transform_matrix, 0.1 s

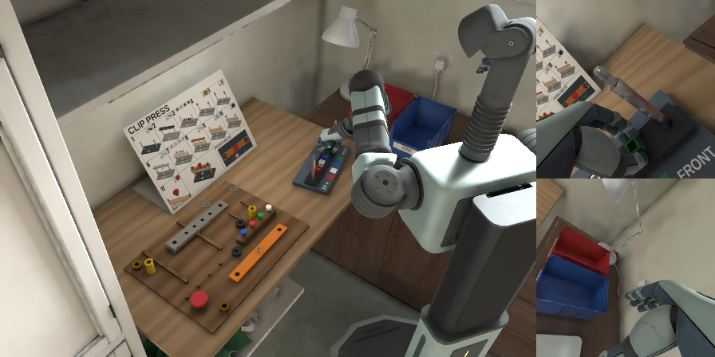R 428 -350 317, 0 0 -100, 100 0 0, 81, tips 13 -10 103, 18 89 104, 3 90 105, -11 90 102. L 562 99 43, 6 -2 -100, -63 -78 -2, 18, tips 14 -23 104, 21 -53 106, 5 -54 106, -9 -36 47. Base. Camera -575 667 1091, 69 -21 -69, -30 -95 0
right matrix: 0.000 1.000 -0.002 0.428 1.000 0.000 0.000 -0.350 0.000 -0.002 -1.000 0.317; gripper: 0.081; thumb: 0.013 -0.010 0.103; index: 0.018 0.089 0.104; middle: 0.003 0.090 0.105; ring: -0.011 0.090 0.102
left matrix: 0.776 -0.628 0.061 0.562 -0.628 -0.778 -0.024 0.099 0.063 -0.020 -0.998 0.043; gripper: 0.018; thumb: 0.014 -0.023 0.104; index: 0.021 -0.053 0.106; middle: 0.005 -0.054 0.106; ring: -0.009 -0.036 0.047
base: 0.000 0.000 0.000

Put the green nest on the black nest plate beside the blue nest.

right matrix: 0.000 1.000 -0.002 0.428 1.000 0.000 -0.001 -0.350 -0.001 -0.002 -1.000 0.317
left matrix: 0.776 -0.628 0.061 0.562 -0.628 -0.778 -0.024 0.099 0.062 -0.020 -0.998 0.043; gripper: 0.029; thumb: 0.014 -0.017 0.104; index: 0.020 -0.060 0.105; middle: 0.005 -0.059 0.106; ring: -0.009 -0.035 0.051
